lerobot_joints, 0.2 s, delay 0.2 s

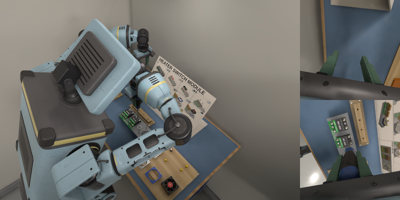R joints 131 14 -84 107 -74 94 -1, 386 5 199, 1 1 -100, 99 10 1, 29. L joints 124 43 -95 75 96 -92 122, 600 317 127, 1 0 -100, -100 0 -1, 51. Torso joints 417. Base. Camera 79 -554 973, 36 53 -76, 85 -53 4
{"right_j1.pos": 131.1, "right_j2.pos": 13.9, "right_j3.pos": -84.1, "right_j4.pos": 106.9, "right_j5.pos": -73.6, "right_j6.pos": 94.2, "right_j7.pos": -1.4, "right_grip.pos": 26, "left_j1.pos": 124.2, "left_j2.pos": 42.7, "left_j3.pos": -95.3, "left_j4.pos": 74.9, "left_j5.pos": 96.0, "left_j6.pos": -91.7, "left_j7.pos": 121.8, "left_grip.pos": 46, "t1.pos": 416.6, "forward.pos": 0.0, "left.pos": 0.0, "turn_left.pos": 0.0}

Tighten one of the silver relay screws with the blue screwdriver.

{"right_j1.pos": 137.0, "right_j2.pos": 13.8, "right_j3.pos": -90.2, "right_j4.pos": 106.8, "right_j5.pos": -69.1, "right_j6.pos": 88.5, "right_j7.pos": 52.6, "right_grip.pos": 0, "left_j1.pos": 124.5, "left_j2.pos": 42.7, "left_j3.pos": -95.3, "left_j4.pos": 75.0, "left_j5.pos": 96.0, "left_j6.pos": -91.9, "left_j7.pos": 121.8, "left_grip.pos": 46, "t1.pos": 414.6, "forward.pos": 0.1, "left.pos": -0.1, "turn_left.pos": 0.0}
